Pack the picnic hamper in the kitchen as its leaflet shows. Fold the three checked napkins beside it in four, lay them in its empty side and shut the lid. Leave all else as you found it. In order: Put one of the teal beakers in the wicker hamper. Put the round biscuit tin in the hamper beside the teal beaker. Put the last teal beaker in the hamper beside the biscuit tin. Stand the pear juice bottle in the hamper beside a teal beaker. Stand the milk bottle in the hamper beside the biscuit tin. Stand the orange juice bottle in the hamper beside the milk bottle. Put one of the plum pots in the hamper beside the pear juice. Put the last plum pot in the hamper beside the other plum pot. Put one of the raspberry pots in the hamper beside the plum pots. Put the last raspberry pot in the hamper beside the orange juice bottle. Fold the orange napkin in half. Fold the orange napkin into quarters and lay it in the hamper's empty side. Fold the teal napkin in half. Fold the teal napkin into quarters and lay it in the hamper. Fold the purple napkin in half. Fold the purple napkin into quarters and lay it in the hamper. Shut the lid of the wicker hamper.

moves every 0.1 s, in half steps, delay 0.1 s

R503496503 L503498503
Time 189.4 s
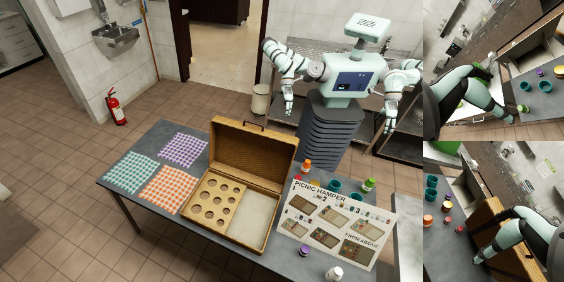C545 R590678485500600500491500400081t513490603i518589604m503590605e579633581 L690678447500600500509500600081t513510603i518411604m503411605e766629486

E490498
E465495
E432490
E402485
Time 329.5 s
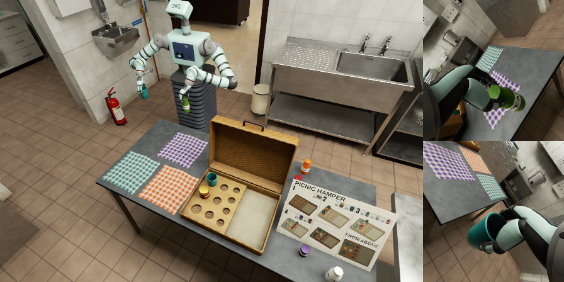C545 R356730627500600500485500401049t513511605i518573605m504573605e324710710 L441726586501600500569500573025t509481604i517444605m502444605e526710610

B500475500
Rm500489498 B499479500
B499482500
B499485500
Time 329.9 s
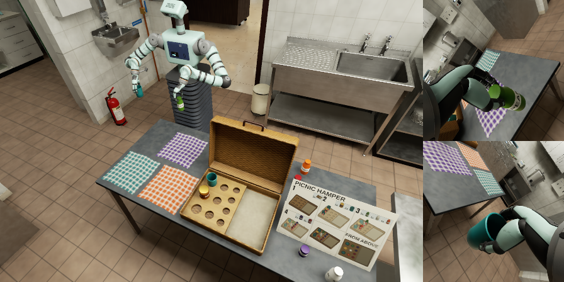C545 R346730632501600500485500401049t513511604i518573605m504573605e314710715 L431726591501600500569499573025t510481604i519444605m502444605e516710616

B500488500
Lt507467487m501512496 B500492500
B500496500
B500498501
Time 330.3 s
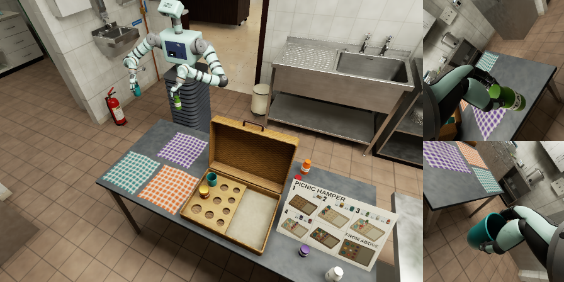C545 R341730634501600500485500401049t513511604i518573605m504573605e309710718 L426726593501600500569499573025t511482604i519444605m502444605e511710618

B500496505
B500492511
B500487518
B500481525
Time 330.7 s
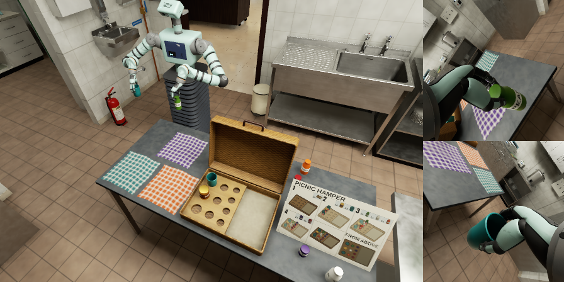C545 R342730633500600501487501401049t513511604i518573605m504573605e307710717 L427726594500600500567500574025t513482604i519444605m502445605e510710620

B501476531
B501471537
B501467543
B502463549
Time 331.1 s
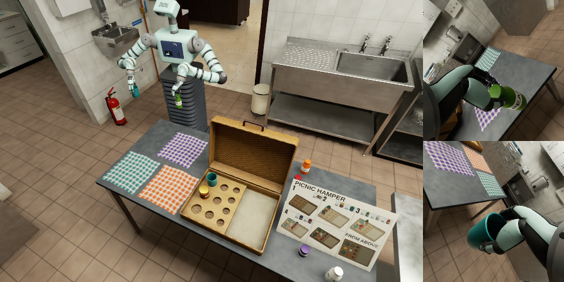C545 R339730630500600500496500400049t513511604i518573605m504573605e297710709 L428726598501600500560500580025t513482604i519444605m502445605e509710632

B502459554
B502455559
B503451563
B503448568
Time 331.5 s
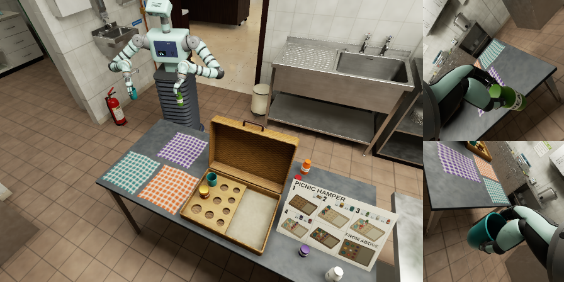C545 R337730622500600501513501401049t513511604i518573605m504573605e282710694 L430726606500600500546500589025t513482604i519444605m502445605e503710653

B503445571
B504443574
B505441577
B504439579
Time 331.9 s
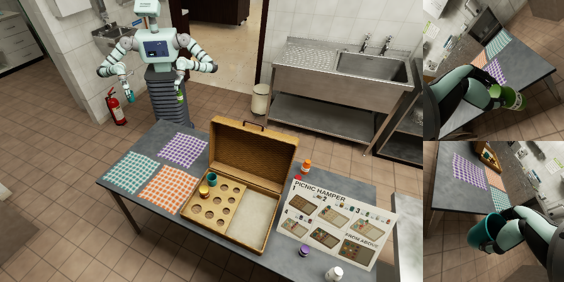C545 R334730612500600500534500406049t513511604i518573605m504573605e266710670 L429726617500600500526500597025t513482604i519444605m502445605e491710678

B504438580
B505437582
B505437583
B505437583
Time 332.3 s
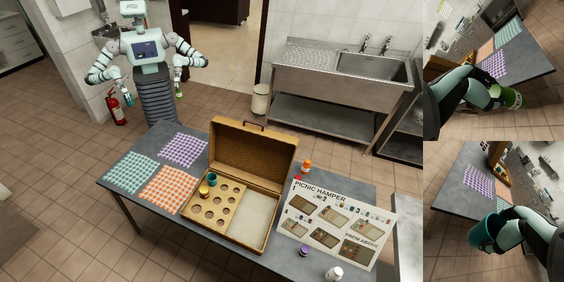C545 R335730600500600500556500417049t513511604i518573605m504573605e255710639 L425726628500600500501500600025t513482604i519444605m502445605e470710703

B505437582
B505438580
B504440579
B504441577
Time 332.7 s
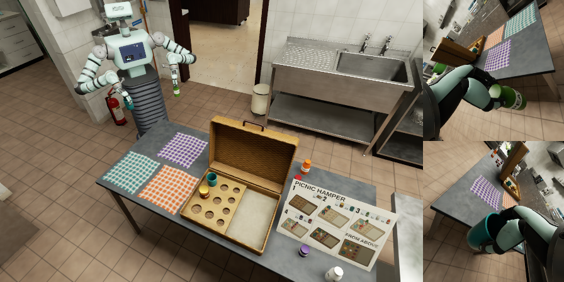C545 R339730588500600500575500434049t513511604i518573605m504573605e251710606 L419726638500600500475500597025t513482604i519444605m502445605e443710722

B504443574
B504446571
B503448567
B503452563
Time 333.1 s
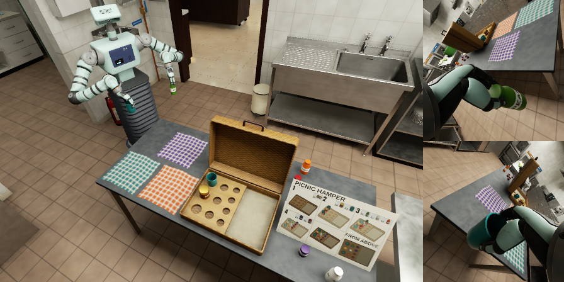C545 R345730579500600500589500454049t513511604i518573605m504573605e256710576 L411726646500600501454500589025t513482604i519444605m503445605e416710733

B503455559
Lt503466487 B502459553
B501463548
B501467543
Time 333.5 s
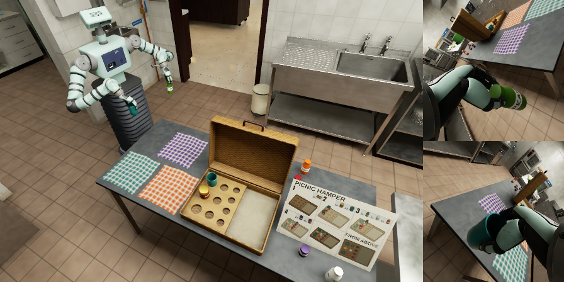C545 R351730572500600501596500471049t513511604i518573605m504573605e264710553 L404726650500600501438500579025t513482604i519444605m502445605e392710737

B501472537
B501477531
B501481524
B500486518
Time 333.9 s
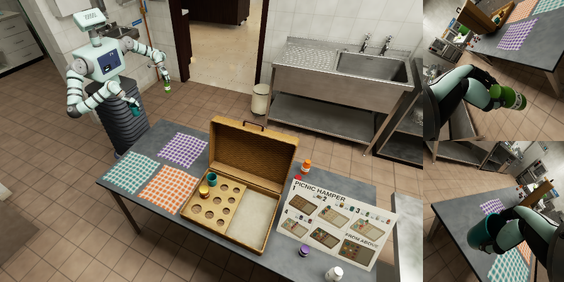C545 R355730569500600501598500482049t513511604i518573605m504573605e271710540 L399726652500600501429500571025t512482604i519444605m502445605e377710738

B500491511
B500496505
B500497501
B500492499
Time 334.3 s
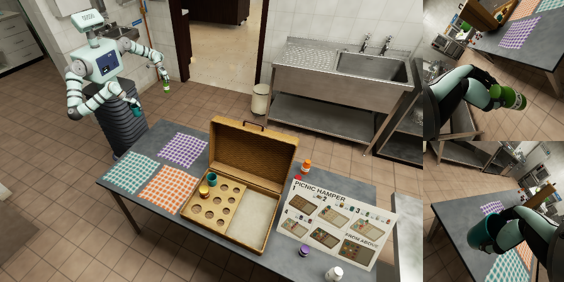C545 R357730567500600501599500486049t513511604i518573605m504573605e274710535 L397726653500600501427499568025t512482604i519444605m502445605e372710737

B500485500
B500479500
B500472500
B500466500
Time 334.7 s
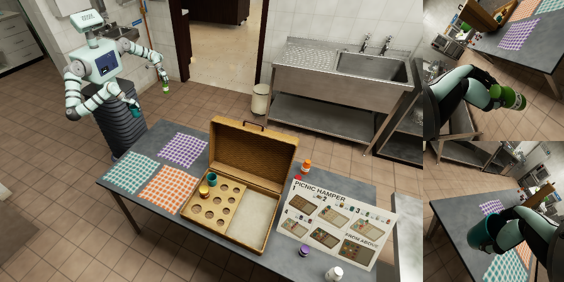C545 R355730563499600500599501486049t513511604i518573605m504573605e271710530 L396726649500600500427500568025t512482604i519444605m502445605e370710732

Li498522491 B500460500
B500455501
B500450501
B500446500
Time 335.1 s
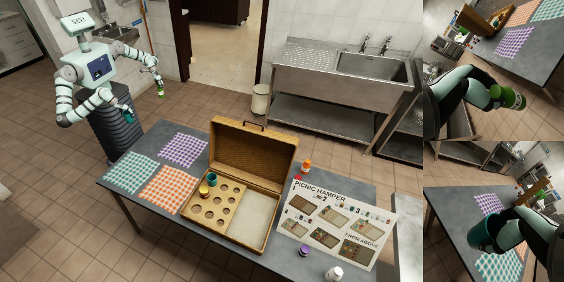C545 R347730547500600500599500486049t513511604i518573605m504573605e264710514 L388726633500600500427500568025t513482604i516444605m502445605e362710716

B500442500
B500438501
B500435501
B500432501
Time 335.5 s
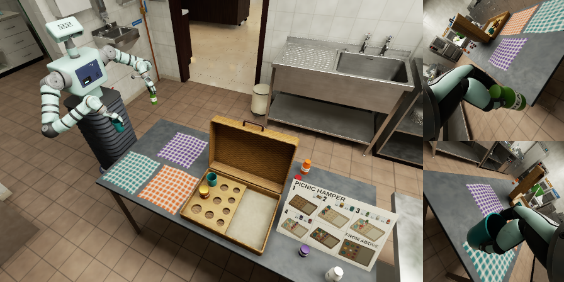C545 R337730524500600500599501486049t513511604i518573605m504573605e253710491 L377726610500600501427500568025t513482604i516444605m502445605e351710693

B500430501
B500429501
B500429500
B500430500
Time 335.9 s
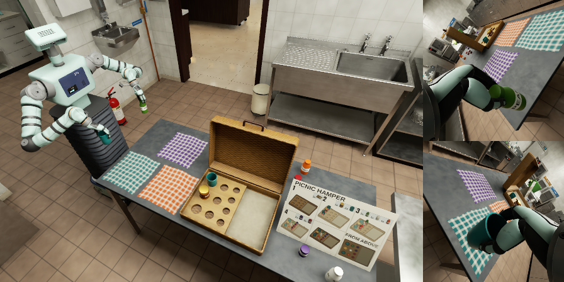C545 R324730496500600500599500486049t513511604i518573605m504573605e240710463 L363726582500600501426500568025t513482604i516444605m502445605e337710665

Lt502466487m502511496 B500430501
B500431501
B500432501
B500435501
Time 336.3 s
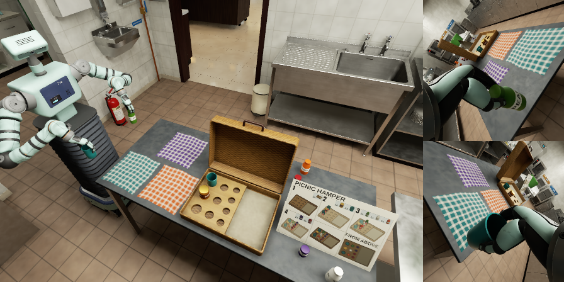C545 R310730468500600500599500487049t513511604i518573605m504573605e227710434 L350726553500600501426500567025t512482604i516444605m503445605e324710637

B500438501
B500442500
B500446500
B500450501
